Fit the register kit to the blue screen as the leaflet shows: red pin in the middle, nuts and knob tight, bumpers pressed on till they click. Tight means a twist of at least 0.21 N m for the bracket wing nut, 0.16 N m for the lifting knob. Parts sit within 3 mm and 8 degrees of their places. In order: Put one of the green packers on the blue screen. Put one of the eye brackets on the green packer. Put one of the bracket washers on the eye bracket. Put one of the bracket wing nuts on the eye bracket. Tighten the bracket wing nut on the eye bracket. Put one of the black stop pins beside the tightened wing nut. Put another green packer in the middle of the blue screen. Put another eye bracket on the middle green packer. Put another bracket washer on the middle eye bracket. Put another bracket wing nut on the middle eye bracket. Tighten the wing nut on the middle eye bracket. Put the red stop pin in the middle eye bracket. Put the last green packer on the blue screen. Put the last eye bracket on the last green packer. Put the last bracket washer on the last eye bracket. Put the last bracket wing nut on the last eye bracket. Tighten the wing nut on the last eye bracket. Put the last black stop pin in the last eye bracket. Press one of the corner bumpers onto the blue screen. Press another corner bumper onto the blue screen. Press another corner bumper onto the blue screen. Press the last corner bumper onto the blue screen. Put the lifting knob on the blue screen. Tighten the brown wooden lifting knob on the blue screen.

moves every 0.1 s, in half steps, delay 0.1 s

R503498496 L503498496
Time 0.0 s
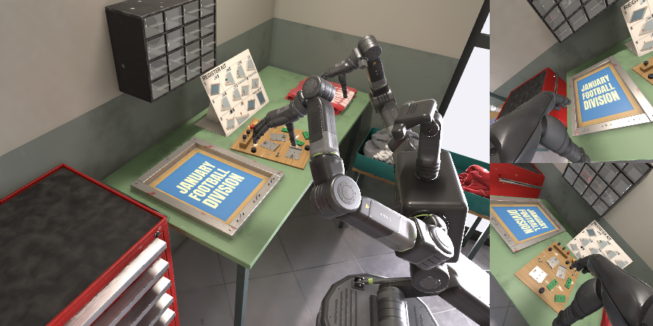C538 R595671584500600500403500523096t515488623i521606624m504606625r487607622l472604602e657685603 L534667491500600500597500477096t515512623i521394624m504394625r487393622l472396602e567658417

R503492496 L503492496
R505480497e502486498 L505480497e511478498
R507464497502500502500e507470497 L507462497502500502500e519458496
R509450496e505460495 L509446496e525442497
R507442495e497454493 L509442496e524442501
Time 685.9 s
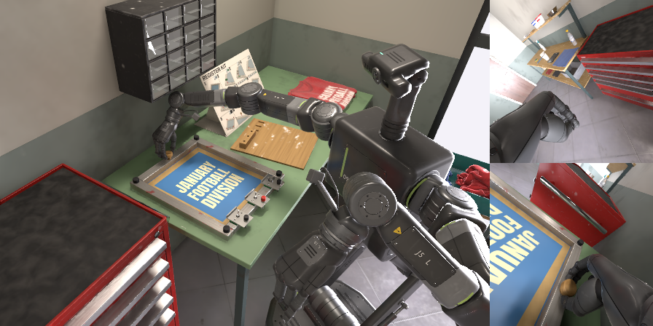C538 R433733554500600500442500418026t515525625i523566626m506566626r490541565l479539558e516666558 L530646341500600500587500549000t513451621i521455623m505450625r488449622l472412610e612641328

R502496500500536502500t505531489i498485495m499487495r500500497l500500498
Rt507534487i498482494m499484494l500500498
Rt509537484i497481493m500483492r500500497l500501498
R500496498500502500500r500500497l501501498
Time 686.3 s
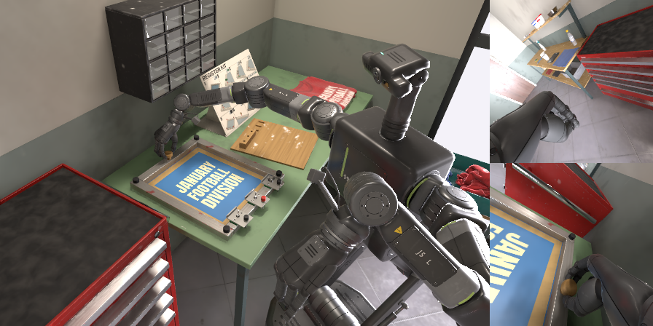C538 R433733554500600500426500433025t512526624i525566625m506566625r490540561l479540555e522663564 L531646341500600500587500549000t513451621i521455623m505450625r488449622l472412610e612641328

Ri496481493l500501498
Rm499483493r500501497l500501498
hold
hold
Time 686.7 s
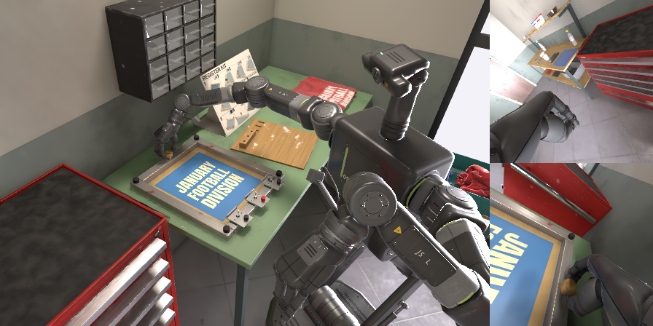C538 R433733554500600500426500433024t512526624i525566625m507565625r490541558l479541553e523663564 L530646342500600500587500549000t513451621i521455623m505450625r488449622l472412610e612641328

R500496498500520500500t510537484r499501499l500501499
R500496498500536500500
R500496498500532502500
R502496498500516502500
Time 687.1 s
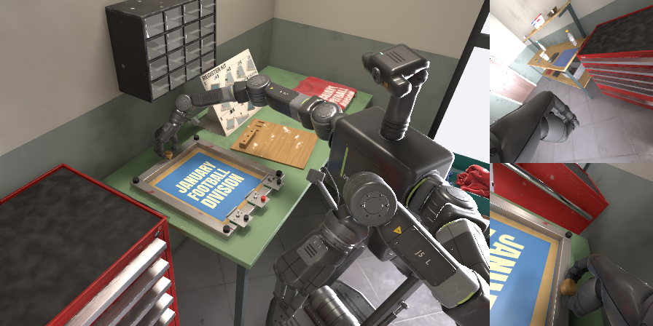C538 R433733554500600500419500441024t513526624i525566625m507565625r490542556l478542551e525662566 L530646341500600500587500549000t513451621i521455623m505450625r488449622l472412610e612641328

R500496498
hold
R500496498t512537484i496480493m499483492r500501499
R500496498500508500500
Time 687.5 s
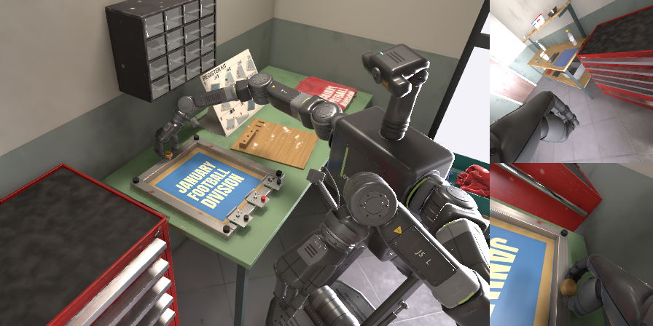C538 R433733554500600500415500447024t512526624i525565625m507566625r490542556l478542551e526661567 L530646341500600500587500549000t513451621i521455623m505450625r488449622l472412610e612641328

R500496500500522498500
R500496498500526498500
R500496498502518500500
Rt513538483
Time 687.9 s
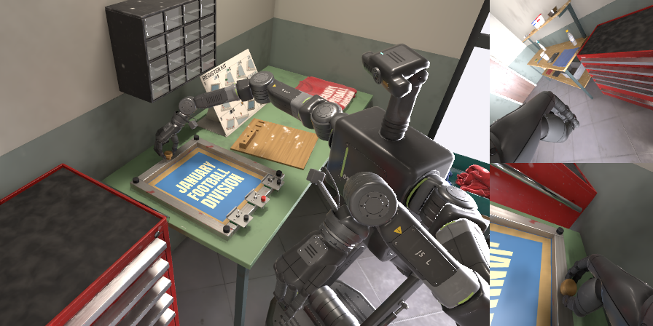C538 R433733554501600500410500456024t512526624i524565625m507565625r490543556l478542551e527660568 L530646341500600500587500549000t513451621i521455623m505450625r488449622l472412610e612641328

hold
hold
R500496500500514500500
R500496500500526500500t514538483
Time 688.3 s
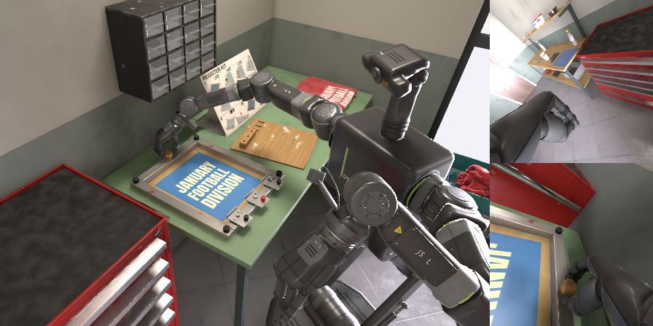C538 R433733554500600500409500458024t512526624i524565625m507565625r490543556l478542551e527660568 L530646342500600500587500549000t513451621i521455623m505450625r488449622l472412610e612641328

R500496500500524500500
hold
hold
Rt515538483
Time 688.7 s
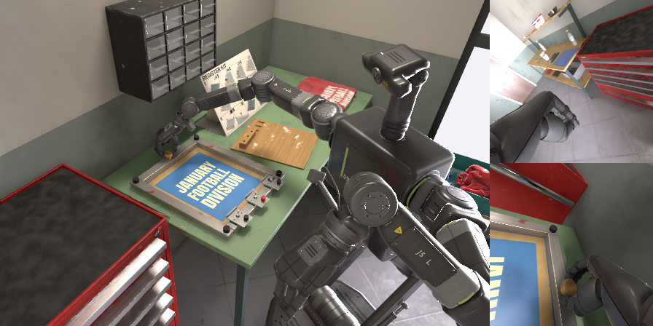C538 R433733554500600500405500468024t513526624i525565625m507565625r490543556l478542551e528659569 L530646341500600500587500549000t513451621i521455623m505450625r488449622l472412610e612641328

hold
R500496498500510500500
R500496498500520500500
R500496498500524502500
Rt517538482i496479492
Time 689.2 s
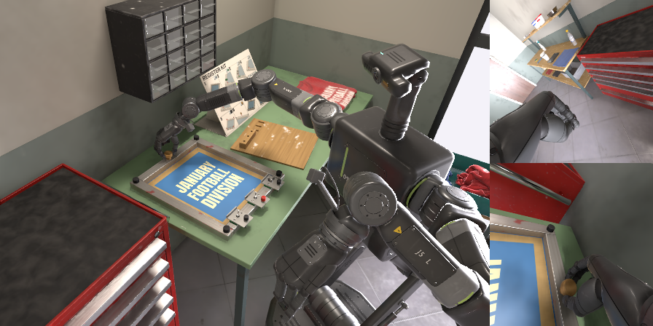C538 R433733554500600500403500474024t512526624i525565625m507565625r490543556l478542551e529659570 L530646342500600500587500549000t513451621i521455623m505450625r488449622l472412610e612641328

hold
Rm499488495
hold
Rt511530489i497482494m499492497
Rt504510498i499494499m500497499
Rt500499500i499500500m501501500
Rt500499500i499501500m501502500
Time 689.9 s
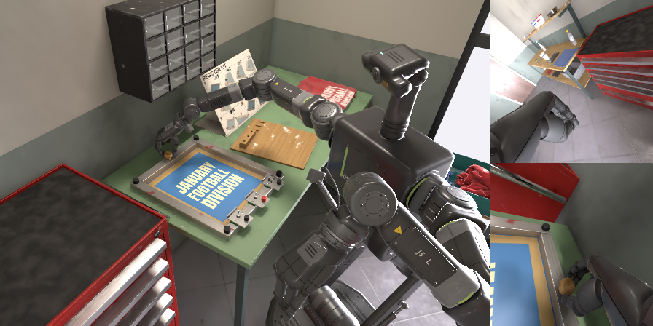C538 R433733554499600500402499479023t515526624i525567626m505562623r490543556l478542551e530659570 L530646342500600500587500549000t513451621i521455623m505450625r488449622l472412610e612641328

Rt501499500i500502500m501502500
Rt501499500i500502500m500502500
Rt501495499i500505499m500506500r500499501l500499501
Rt501494500m500510501r500497503l500500503
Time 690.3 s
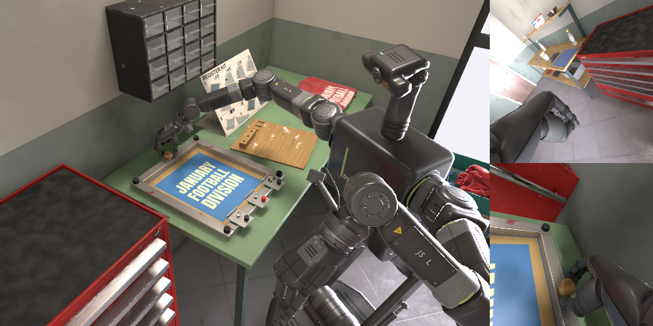C538 R433732554499600500402499479029t514523625i525569626m506565624r490543556l478542551e529659570 L530646341500600500587500549000t513451621i521455623m505450625r488449622l472412610e612641328

Rt501496500r500498506l500499504
Rt500499500i499501500m500504501l501498506
Rt500502500m500500501r500500503
R502494500r500500502l500499502
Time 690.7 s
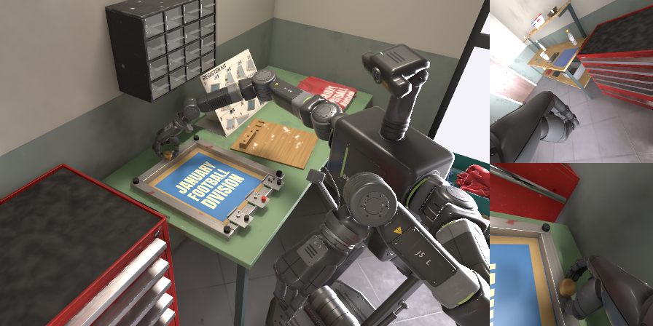C538 R433733554499600500402499479041t515518624i524573625m506574625r490540561l478541555e529659570 L530646341500600500587500549000t513451621i521455623m505450625r488449622l472412610e612641328

R502490500500500498500r500500502l500500502
R502484500r500500502
R502478498r500500502
R502464498r500500502l501499501
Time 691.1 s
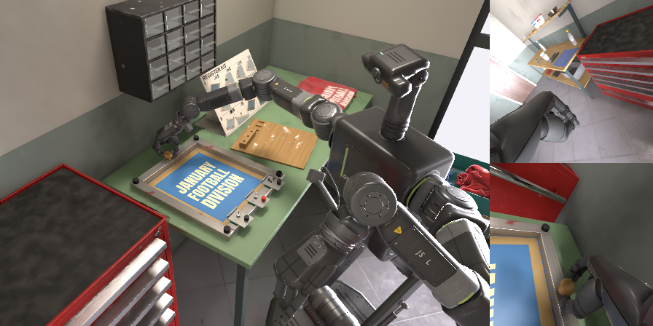C538 R433731554500600500402500479038t515520624i524573625m506573625r490540564l478540559e529659570 L530646341500600500587500549000t513451621i521455623m505450625r488449622l472412610e612641328

R502454498r500500502
R502462500
hold
hold
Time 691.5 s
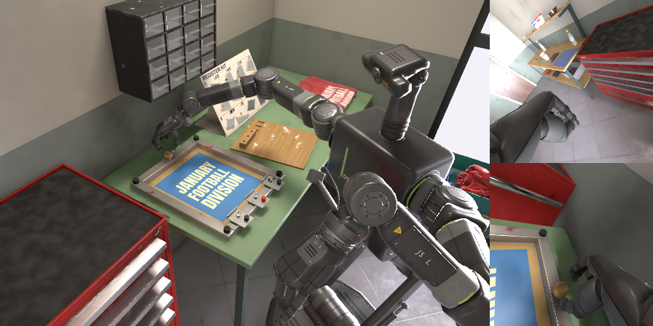C538 R433725554500600500402500479038t515520624i524573625m506573625r490540566l479539560e531657571 L530646341500600500587500549000t513451621i521455623m505450625r488449622l472412610e612641328

R502498498
hold
R502482498t500494500i500506500m500506500
R504456499t500489500i500511500m500511500
R511422498500498502500
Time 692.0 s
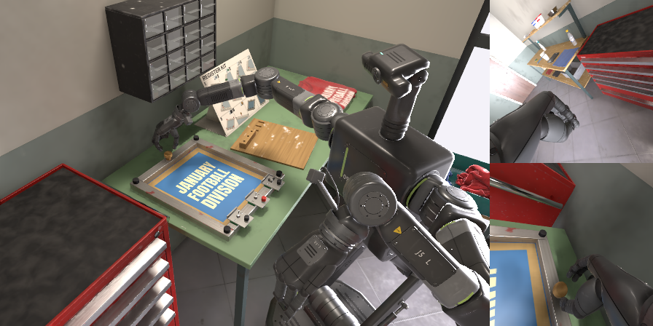C538 R433724554501600500402501479040t515519624i524574625m506574626r490540566l479539560e531657571 L530646341500600500587500549000t513451621i521455623m505450625r488449622l472412610e612641328

R522394494500496502500
R546388493500492500500e546484527
R576402486500488500500e565486535
R605432484500482500500
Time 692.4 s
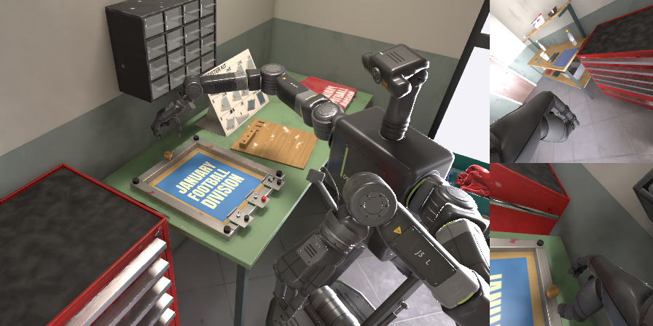C538 R437707553500600500403500477060t515510624i524584625m507584625r490540566l479539560e537654575 L530646341500600500587500549000t513451621i521455623m505450625r488449622l472412610e612641328

R629464478500478500500
R645490477500474498500
R649498476498474498500
R647500476498474498500e623490518
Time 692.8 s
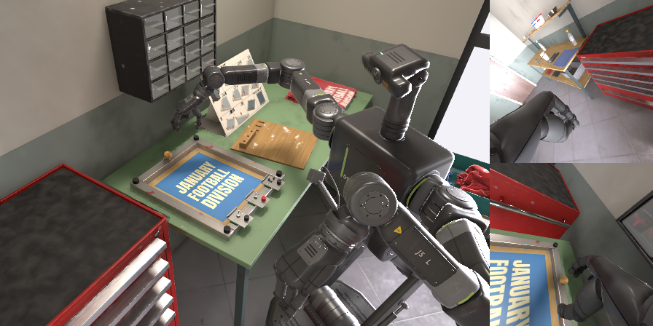C538 R459698550499600501407499464060t515509624i524584625m506584625r490540566l479539560e556650582 L530646342500600500587500549000t513451621i521455623m505450625r488449622l472412610e612641328

R645500475498474498500e622500510
R643500475498474498500
R639498474498474498500
R621500477498478498500
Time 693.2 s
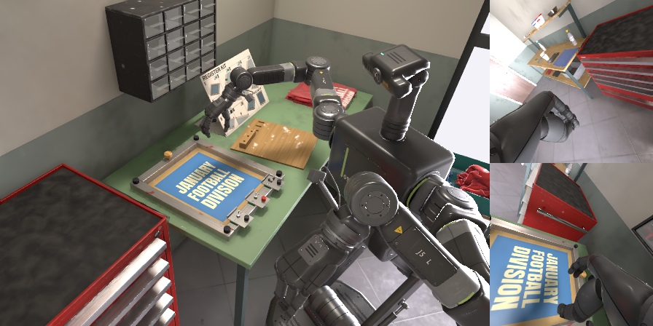C538 R487698546499600501414499449060t515509624i524584625m506584625r490540566l479539560e580649585 L531646342500600500587500549000t513451621i521455623m505450625r488449622l472412610e612641328

R591500481498482498500
R555500488
R524500492
R505500497500498498500
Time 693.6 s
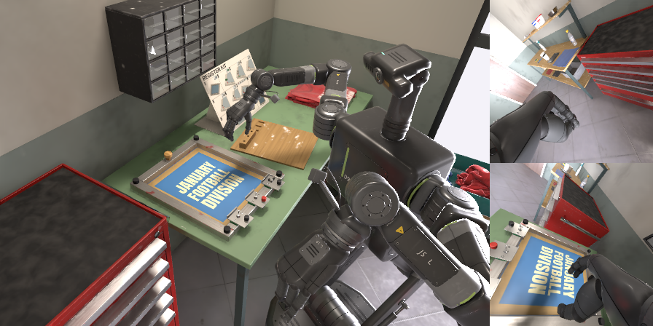C538 R506698542499600500420499440060t515509624i524584625m506584625r490540566l479539560e597650582 L531646342500600500587500549000t513451621i521455623m505450625r488449622l472412610e612641328

hold
hold
hold
hold
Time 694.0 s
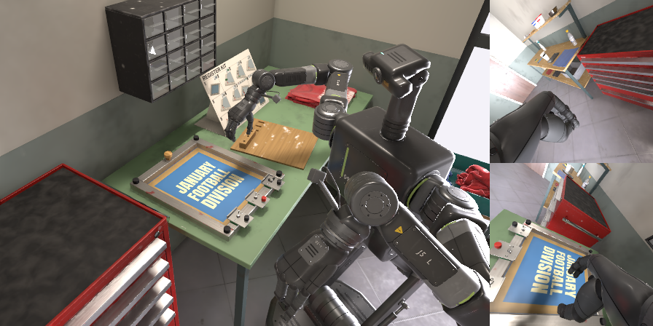C538 R507698542500600500421500439060t515509624i524584625m506584625r490540566l479539560e598650582 L531646342500600500587500549000t513451621i521455623m505450625r488449622l472412610e612641328

R498500498
R496500497
R496500497
hold
hold
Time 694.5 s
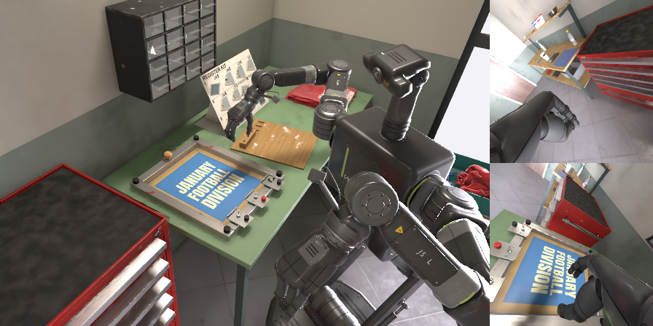C538 R506698542500600500421500439060t515509624i524584625m506584625r490540566l479539560e597650582 L531646342500600500587500549000t513451621i521455623m505450625r488449622l472412610e612641328

hold
hold
hold
hold
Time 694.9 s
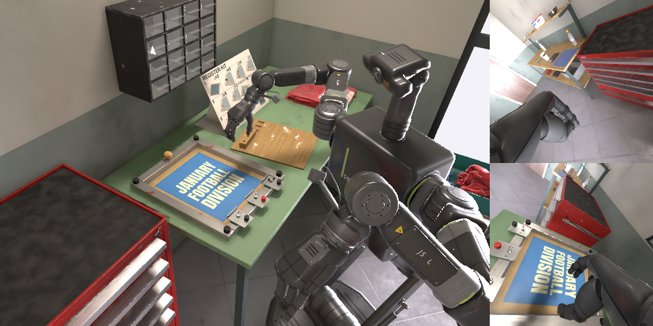C538 R506698542500600500421500439060t515509624i524584625m506584625r490540566l479539560e597650582 L531646342500600500587500549000t513451621i521455623m505450625r488449622l472412610e612641328

hold
hold
hold
hold
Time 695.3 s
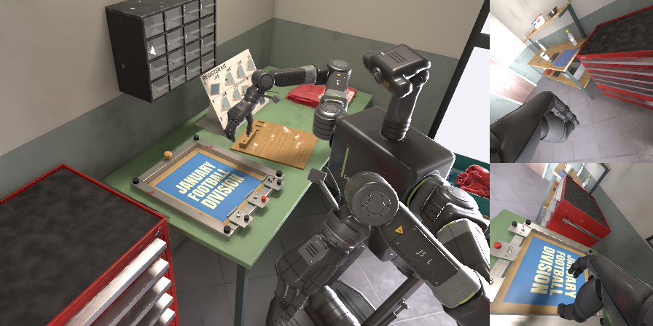C538 R506698542500600500421500439060t515509624i524584625m506584625r490540566l479539560e597650582 L531646342500600500587500549000t513451621i521455623m505450625r488449622l472412610e612641328

done
